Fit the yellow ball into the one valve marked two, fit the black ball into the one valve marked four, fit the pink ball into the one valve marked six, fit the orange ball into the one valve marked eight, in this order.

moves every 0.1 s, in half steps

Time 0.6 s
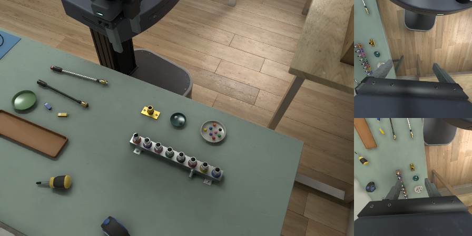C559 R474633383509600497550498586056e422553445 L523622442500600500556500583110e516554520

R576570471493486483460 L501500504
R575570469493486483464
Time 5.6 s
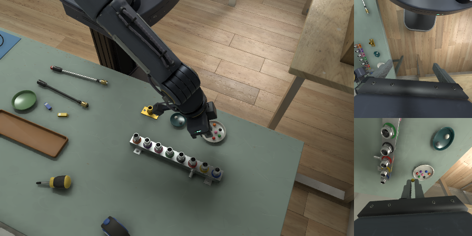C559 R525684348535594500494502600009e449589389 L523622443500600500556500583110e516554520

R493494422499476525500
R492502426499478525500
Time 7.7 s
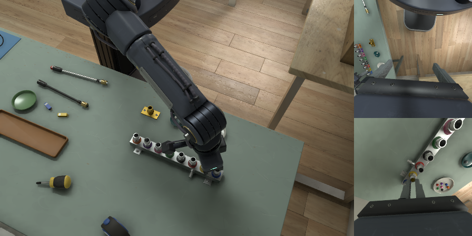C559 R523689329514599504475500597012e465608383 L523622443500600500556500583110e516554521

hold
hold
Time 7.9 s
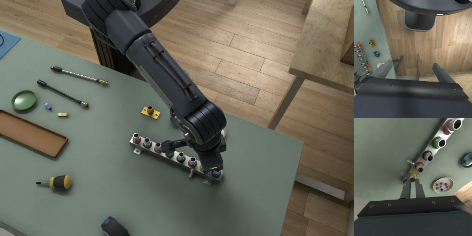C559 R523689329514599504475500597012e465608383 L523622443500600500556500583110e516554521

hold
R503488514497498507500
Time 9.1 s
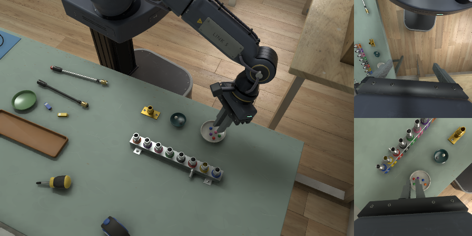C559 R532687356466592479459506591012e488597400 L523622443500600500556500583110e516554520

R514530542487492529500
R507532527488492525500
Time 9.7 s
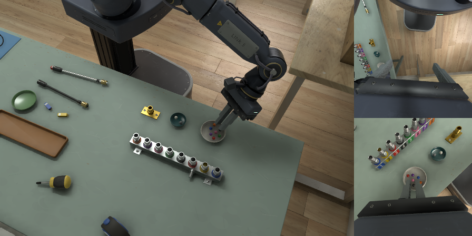C559 R534693361454584471454506589012e499604406 L523622443500600500556500583110e516554521

hold
R498500502
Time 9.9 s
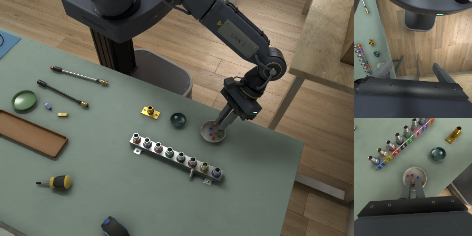C559 R534693361454584471454506589012e499604406 L523622443500600500556500583110e516554521

R500510502
R500520502
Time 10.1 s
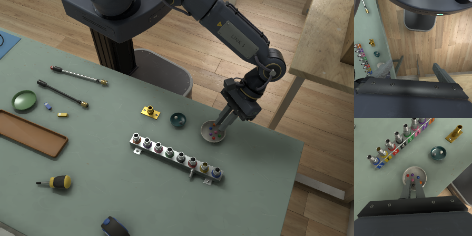C559 R534695361454584471454506589012e499605406 L523622443500600500556500583110e516554521

R500522500
R500518500
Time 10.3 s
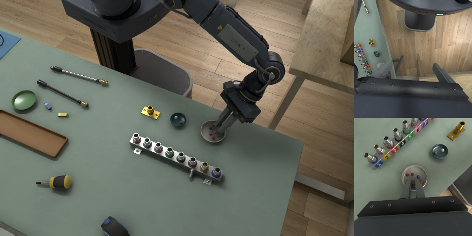C559 R534697360454584471454506589012e500607406 L523622443500600500556500583110e516554520

R500512502
R500506502
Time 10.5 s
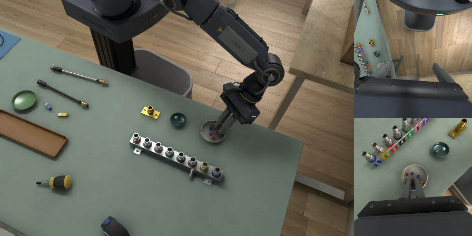C559 R534699361454584471454506589012e500608405 L523622443500600500556500583110e516554520

hold
hold
R498498502500500500497
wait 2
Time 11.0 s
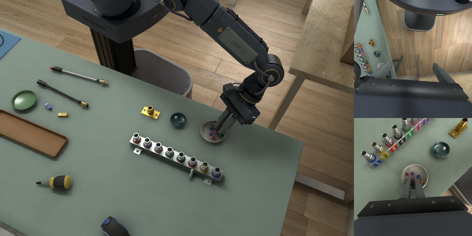C559 R534699360454584471454506589012e500608405 L523622443500600500556500583110e516554520

hold
hold
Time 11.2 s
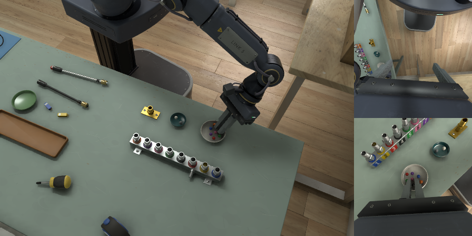C559 R534699360454584471454506589009e500608405 L523622443500600500556500583110e516554520

R498498502500500500497
hold
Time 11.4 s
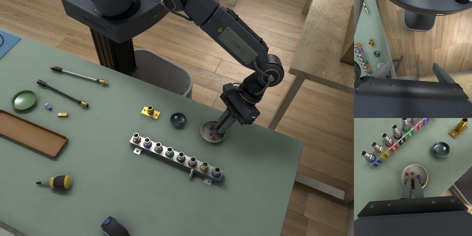C559 R534699360454584471454505589008e500608405 L523622443500600500556500583110e516554520

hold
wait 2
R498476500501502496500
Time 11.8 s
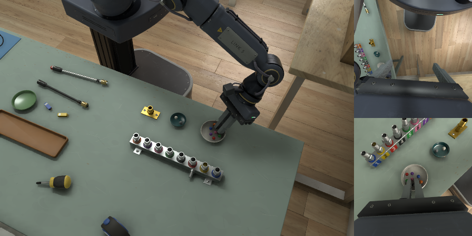C559 R534699360454584471454505589008e500608405 L523622443500600500556500583110e516554520

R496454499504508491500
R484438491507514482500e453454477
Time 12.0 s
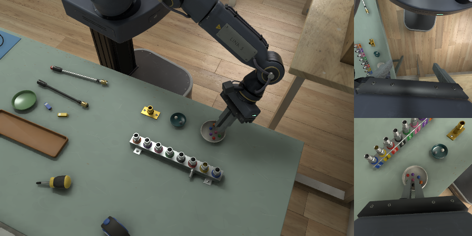C559 R534694360456586473456506590009e498605405 L523622443500600500556500583110e516554520

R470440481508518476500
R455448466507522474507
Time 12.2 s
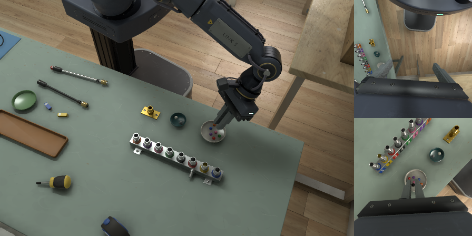C559 R531688358462590478462507592010e491598402 L523622443500600500556500583110e516554520

R448466461509522474500
R440482455509522474500
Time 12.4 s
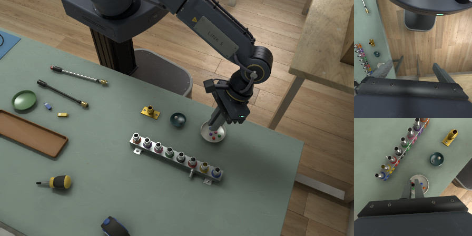C559 R526685354468593484470507595008e484594398 L523622443500600500556500583110e516554521

R438490453509522472500
R438498453509522474500
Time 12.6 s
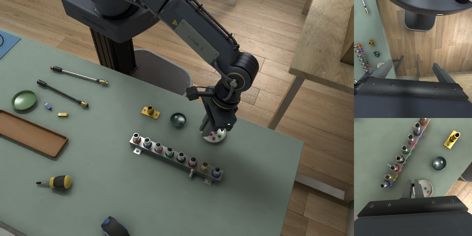C559 R519684349477597489479506598008e475592395 L523622443500600500556500583110e516554520

R440500455509520474500
R443502456509520474500
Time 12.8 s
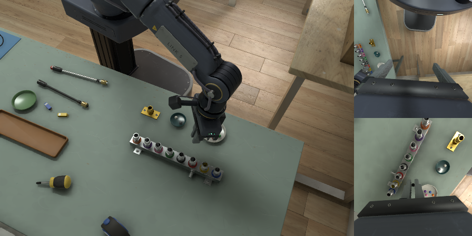C559 R513684344485599494486504599009e468591392 L523622443500600500556500583110e516554520

R443504456507520474500
R457508468506516480500
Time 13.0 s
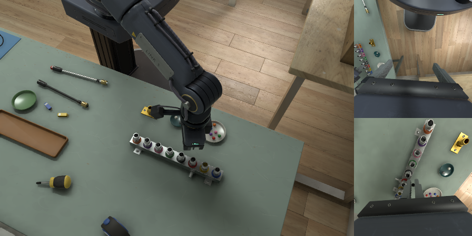C559 R507685339494600498494502600009e461591390 L523622443500600500556500583110e516554520

R471508479504510487500
R486504492503504493500
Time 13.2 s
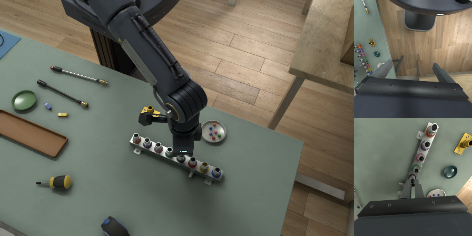C559 R504686336499600500498500600009e458592389 L523622443500600500556500583110e516554521

hold
R498498502
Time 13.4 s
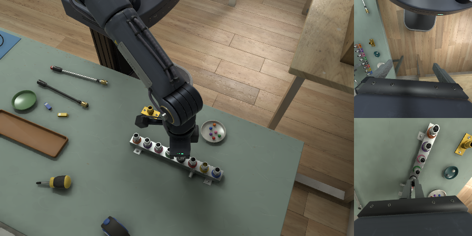C559 R503686336500600500498500600009e457592388 L523622443500600500556500583110e516554521

hold
R501500504
R500506502
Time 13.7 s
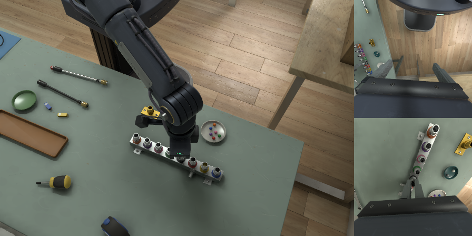C559 R504686336500600500498500600009e457592388 L523622443500600500556500583110e516554521

R500514502
R498514502
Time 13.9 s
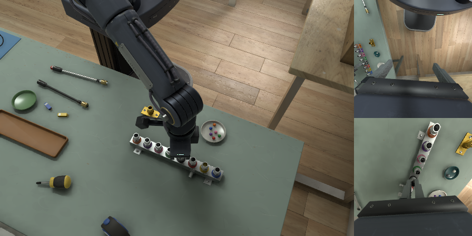C559 R504688336500600500498500600009e457593388 L523622443500600500556500583110e516554521

R499508504500502500510
R499502504500502500503
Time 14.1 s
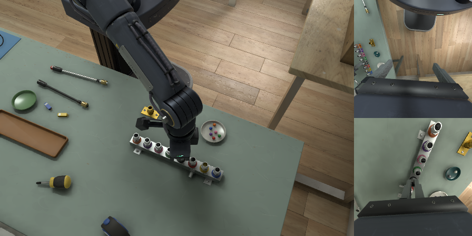C559 R504689336500600500499500600009e457594387 L523622443500600500556500583110e516554521

hold
R500498502
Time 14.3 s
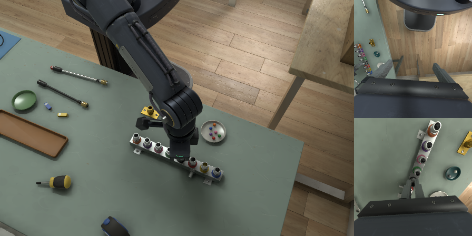C559 R504689336500600500499500600016e457594387 L523622443500600500556500583110e516554521

hold
hold
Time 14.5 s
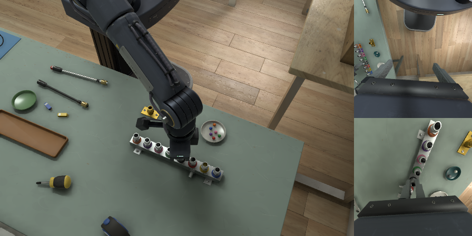C559 R504689336500600500499500600012e457594387 L523622443500600500556500583110e516554521

hold
hold
hold
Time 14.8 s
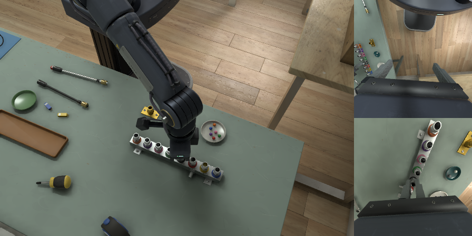C559 R504689336500600500499500600012e457594387 L523622443500600500556500583110e516554521

R510486510497504494500
R522476518495508487500
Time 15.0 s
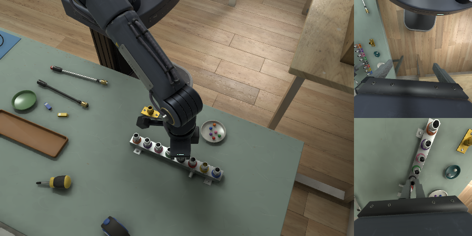C559 R505688337503600499501501600012e457593388 L523622443500600500556500583110e516554521

R539474531493514477500
R548482540495518473500
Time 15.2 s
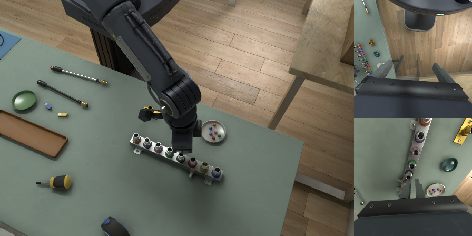C559 R509686340511599497506503600012e455589390 L523622443500600500556500583110e516554521

R555488544494520469500
R555492544494520469500
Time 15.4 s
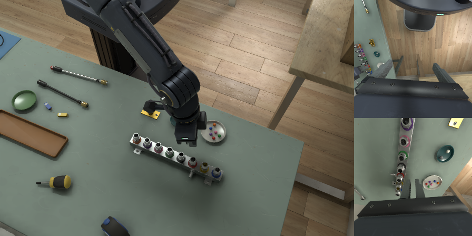C559 R515685344522597494514503599012e453586391 L523622443500600500556500583110e516554520

R555496542494520469500
R557498544494520469500
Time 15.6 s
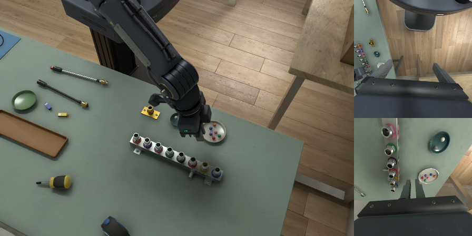C559 R521685349532594490521504598012e452584393 L523622443500600500556500583110e516554520

R555502544492520469500
R553510543492518469500
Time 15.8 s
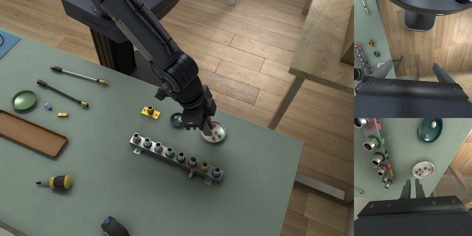C559 R527686353541590484529503596012e452582394 L523622443500600500556500583110e516554520

R546522538492518469500
R537530532494518471500
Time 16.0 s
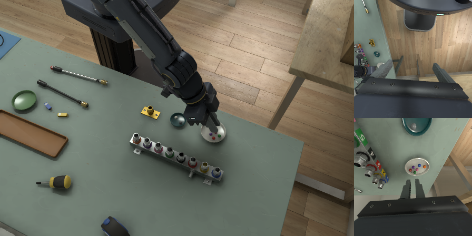C559 R531688356549585480535502594012e454582395 L523622443500600500556500583110e516554520

R525532522495514476500
R512528512497510484500
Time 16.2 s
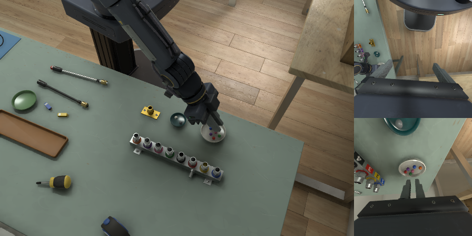C559 R533692358555580476540500592012e456583394 L523622443500600500556500583110e516554520

R503516504498506492500
hold
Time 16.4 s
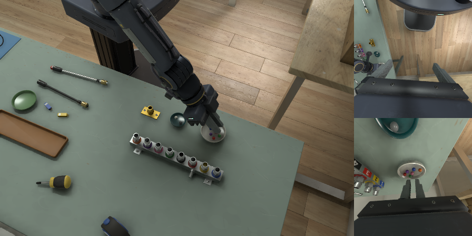C559 R534693358556579475541500591012e457585393 L523622443500600500556500583110e516554520

hold
hold
R498508502
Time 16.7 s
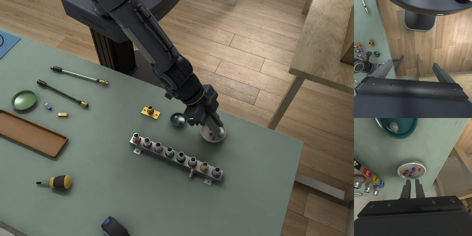C559 R534693358556579475541500591012e457585393 L523622443500600500556500583110e516554520

R498520502
R498524502
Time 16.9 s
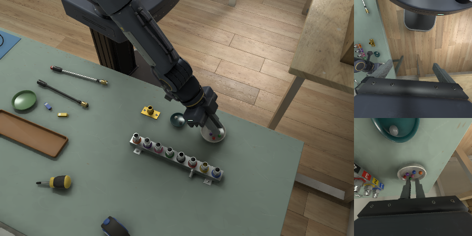C559 R533696358556579475541500591012e458586392 L523622443500600500556500583110e516554520

R500518502
R500510502
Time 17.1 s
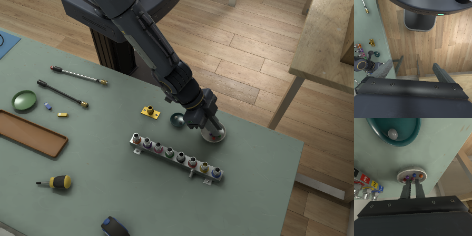C559 R534698358556579475541500591012e458588391 L523622443500600500556500583110e516554520

R498506502
hold
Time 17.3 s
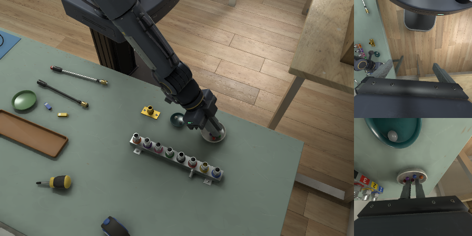C559 R533699358556579475541500591012e459589391 L523622443500600500556500583110e516554520

hold
R500498502498500500497
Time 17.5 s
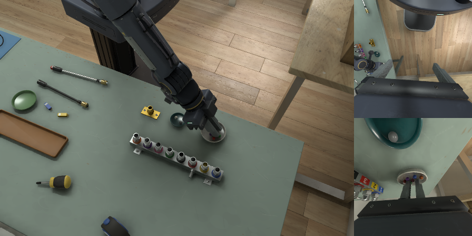C559 R533699358556579475541500591012e459589391 L523622443500600500556500583110e516554520

hold
hold
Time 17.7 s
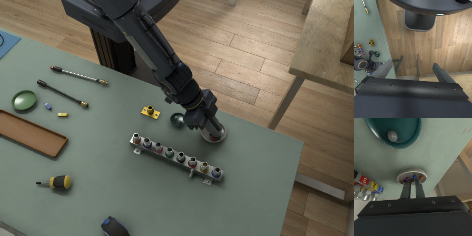C559 R534699358556579474541501591012e459588391 L523622443500600500556500583110e516554520

hold
hold
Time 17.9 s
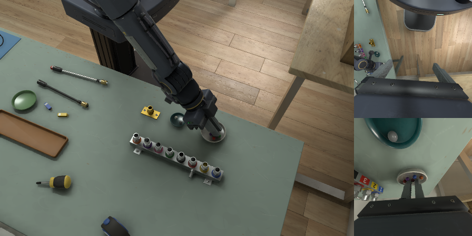C559 R533699358556579474541501591009e459588391 L523622443500600500556500583110e516554520

R500496502500500498497
hold
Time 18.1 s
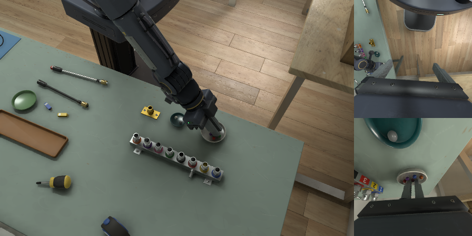C559 R534699358556579474541500591008e459589391 L523622443500600500556500583110e516554520

R498498502500500500500
hold
hold
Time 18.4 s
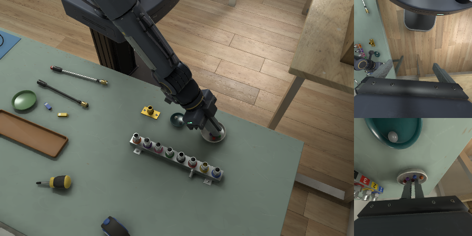C559 R533699358556579474541500591008e459589391 L523622443500600500556500583110e516554520

R498474500502506502500
R494450499503512504500
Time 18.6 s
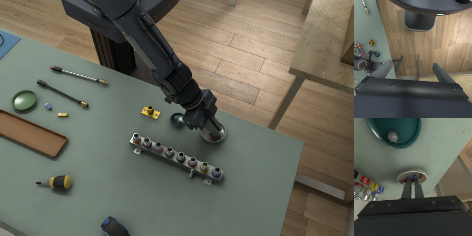C559 R533698358555579474542500591008e459587392 L523622443500600500556500583110e516554520

R478434494505520507500
R457436488510526510500
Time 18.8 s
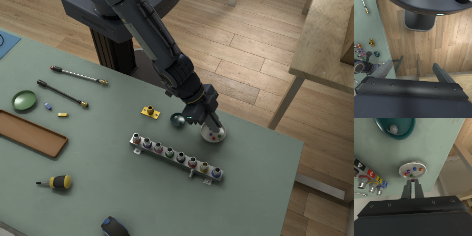C559 R532691358552581472548499588008e460581397 L523622443500600500556500583110e516554520

R437448478511532512500
R423466472511532512500
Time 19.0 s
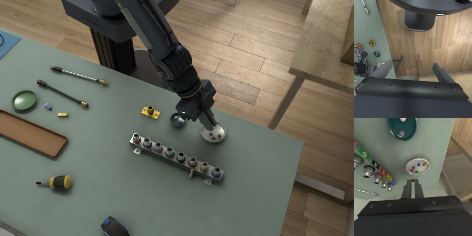C559 R525685355545584470558498582008e459575402 L523622443500600500556500583110e516554520

R419484471511532512500
R415494470511532512500
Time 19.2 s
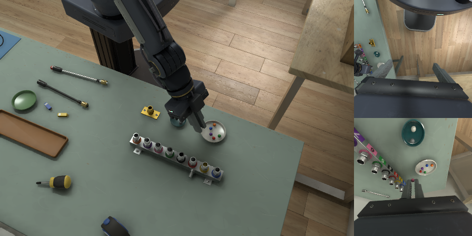C559 R517684352538587469567497574008e458572404 L523622443500600500556500583110e516554520

R415498470511532512500
R415500472510532510500
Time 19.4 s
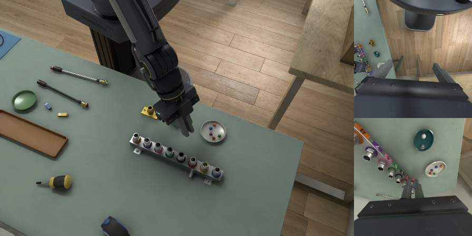C559 R508684348531590468575498566008e457571406 L523622443500600500556500583110e516554520

R417500471510530510500
R421502472508528511500
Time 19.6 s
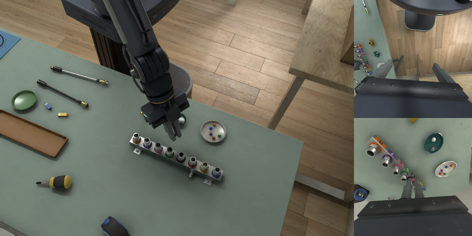C559 R499684345524592468582498557008e456571406 L523622443500600500556500583110e516554520

R441506481508522509500
R461510487505516507500
